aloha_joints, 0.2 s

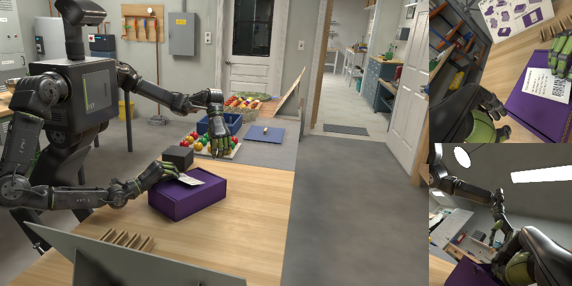R joints 8 41 -49 103 22 29 11, 419 -40 100, 58 72 -37, 24 28 93, 0, tips 15 39 124, 22 49 125, 5 51 124, -12 50 122, -28 49 109. L joints 58 27 -49 88 68 -74 -14, 542 67 157, 0 -1 -100, -51 86 0, 16, tips 15 -31 124, 21 -62 125, 4 -62 125, -13 -63 121, -28 -65 109. Torso joints 446. Base. Camera 853 -1035 617, -26 90 -34, 96 28 3
[1.004, 0.473, -0.861, 1.541, 1.180, -1.297, -0.239, 0.16, 0.015, -0.031, 0.124, 0.021, -0.062, 0.125, 0.004, -0.062, 0.125, -0.013, -0.063, 0.121, -0.028, -0.065, 0.109, 0.138, 0.711, -0.854, 1.791, 0.392, 0.501, 0.187, 0.00, 0.015, 0.039, 0.124, 0.022, 0.049, 0.125, 0.005, 0.051, 0.124, -0.012, 0.050, 0.122, -0.028, 0.049, 0.109, 0.446, 0.000, 0.000, 0.000]

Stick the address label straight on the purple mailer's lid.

[1.004, 0.472, -0.861, 1.541, 1.180, -1.297, -0.239, 0.16, 0.015, -0.031, 0.124, 0.021, -0.061, 0.125, 0.004, -0.063, 0.125, -0.013, -0.063, 0.121, -0.028, -0.065, 0.109, 0.046, 0.655, -0.764, 1.830, 0.416, 0.441, 0.090, 0.00, 0.017, 0.057, 0.117, 0.021, 0.042, 0.122, 0.005, 0.049, 0.123, -0.012, 0.048, 0.121, -0.028, 0.050, 0.109, 0.446, 0.000, 0.000, 0.000]
